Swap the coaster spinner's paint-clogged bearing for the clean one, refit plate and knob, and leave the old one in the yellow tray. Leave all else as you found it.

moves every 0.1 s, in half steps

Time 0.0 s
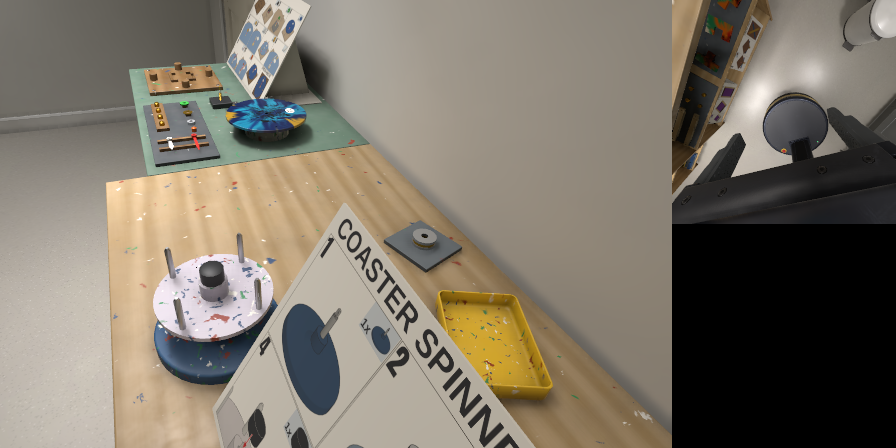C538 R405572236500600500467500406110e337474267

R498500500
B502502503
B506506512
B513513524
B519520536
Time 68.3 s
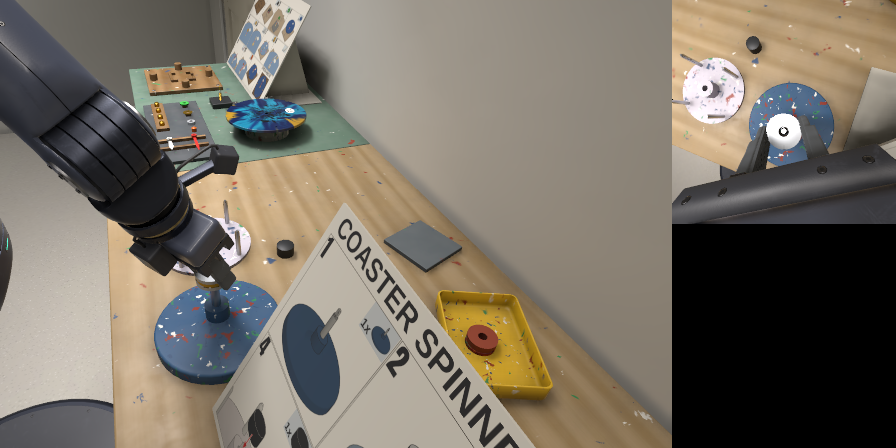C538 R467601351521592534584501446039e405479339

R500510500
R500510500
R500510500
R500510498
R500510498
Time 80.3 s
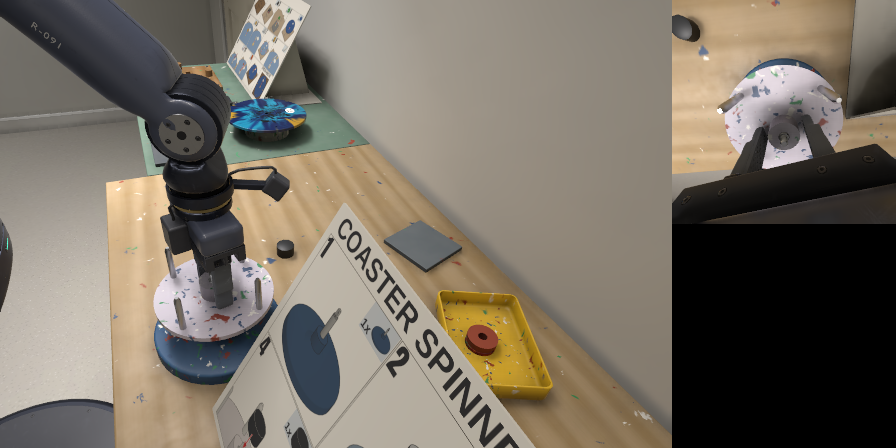C538 R467607350500600500557500418048e413483348

hold
R498498498
R498476498500494500500
R498446500500486500500
R504426512500478500500
R513420528500470500500
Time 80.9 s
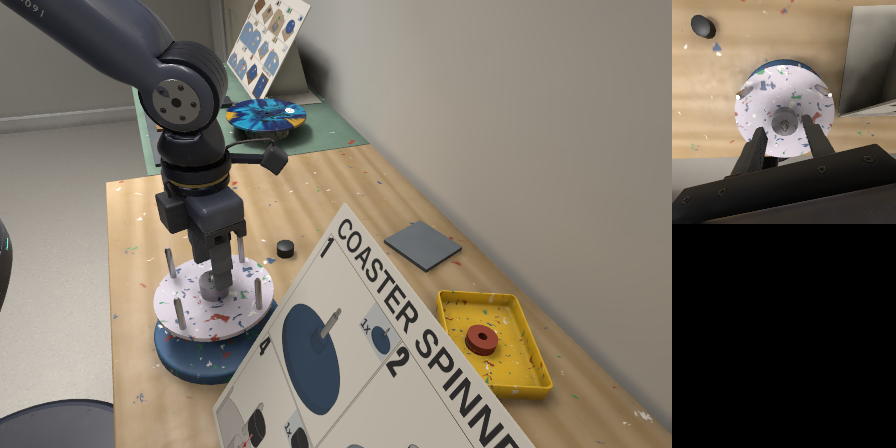C538 R467597351500600500564500423048e407480348

R525444557500468500500
R535480584500468500497
R541508597500468502500
R544520598500468500500
R540536591502470500500
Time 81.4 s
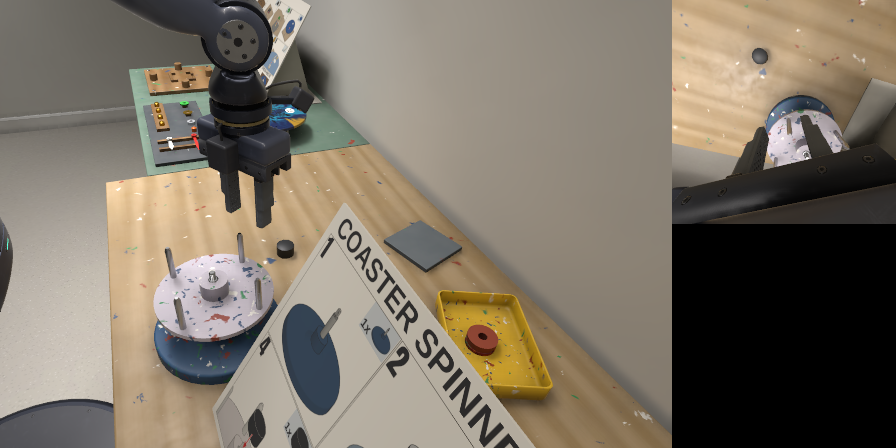C538 R476591370499600499583500444045e411483356

R536556586502468500500
R532572574502468500500
R528582562500470500500
R519580546500474500500
R512568526502480498500
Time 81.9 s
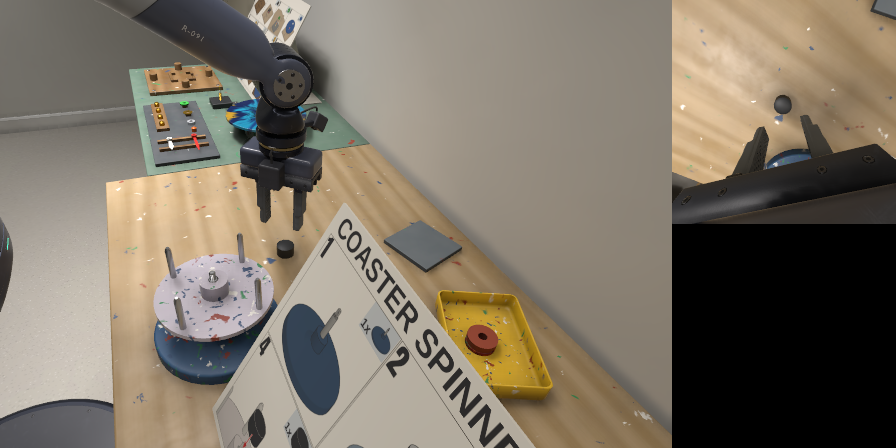C538 R485611391499600499596501472045e426497369

R504540510502488498500
R500514502
hold
hold
R500504498500492500497
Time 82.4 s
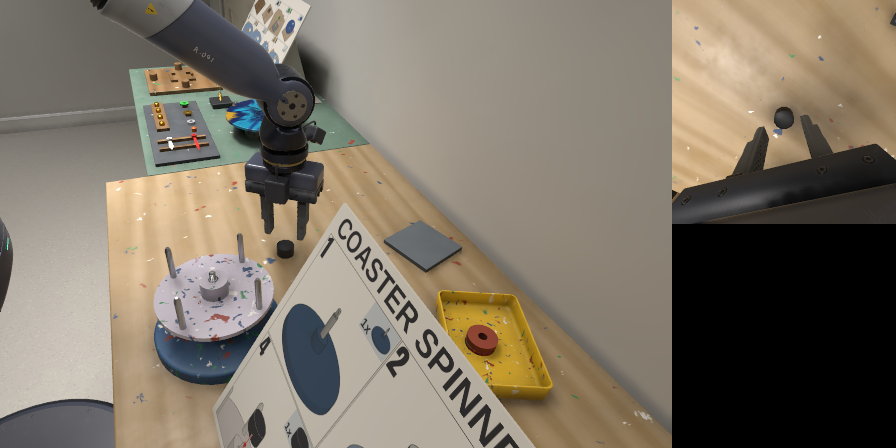C538 R486616393500600499597500477044e429500370

R500512498500484500500
R500516498502476500500
R498518498502474500500
R498518498500478500500
R498520498500482500500
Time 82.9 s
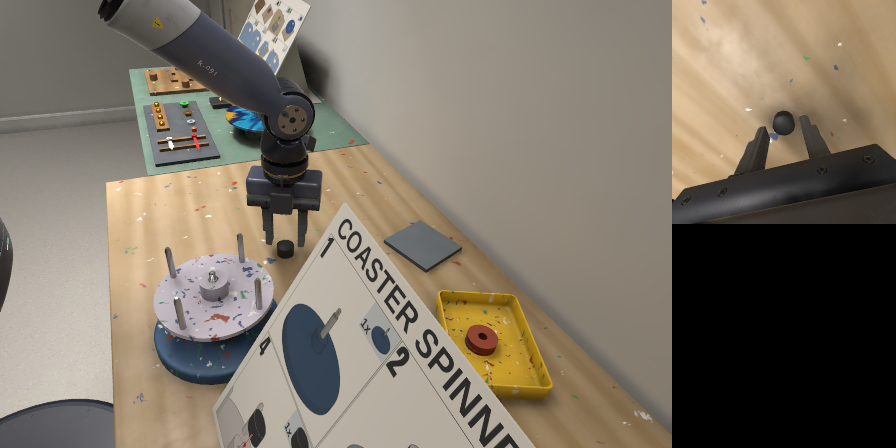C538 R486621393499600500600501496042e430502371

R500526498
R498530498
R500518498
R498506498
hold
